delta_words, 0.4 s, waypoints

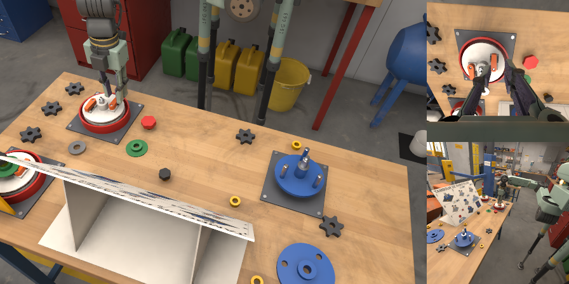R -229 581 630, -3 100 -3, 96 2 -26, 27. Camera 680, 4 78 63, 100 -5 0

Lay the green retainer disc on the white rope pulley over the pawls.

R right 47 down 5 near 87 tipnear 5 cw 2 tipleft 3 open 18
